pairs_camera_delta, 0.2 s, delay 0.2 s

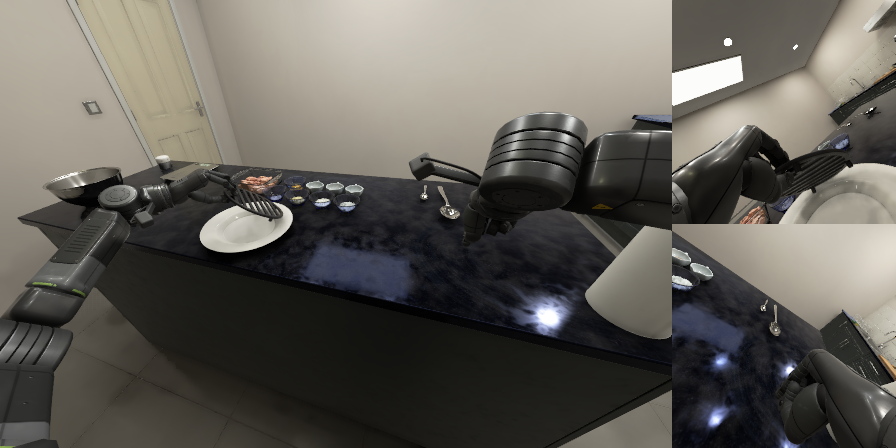R 242 32 409, 9 78 62, 52 -57 64, 0, tips 21 44 80, 17 48 125, 6 43 75, -10 40 66, -22 39 60. L -289 -80 621, 65 24 72, -48 87 14, 1, tips 14 -38 123, 20 -54 123, 5 -56 123, -13 -57 123, -28 -57 109. Camera 1297, -4 -82 -56

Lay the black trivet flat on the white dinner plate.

R: position x=+0 y=+0 z=+0 thumb thumb_x=+0 thumb_y=+1 thumb_z=+0 index index_x=+0 index_y=+0 index_z=+0 middle middle_x=+0 middle_y=+0 middle_z=+1 ring ring_x=+0 ring_y=+0 ring_z=+1 little little_x=+0 little_y=+0 little_z=+0 | L: position x=-21 y=+42 z=+10 rotation rx=-6.4 ry=-4.7 rz=+7.4 grip=+1 thumb thumb_x=+2 thumb_y=-2 thumb_z=-1 index index_x=+1 index_y=-3 index_z=+1 middle middle_x=+0 middle_y=-3 middle_z=+1 ring ring_x=+0 ring_y=-1 ring_z=+0 little little_x=+0 little_y=-1 little_z=+0
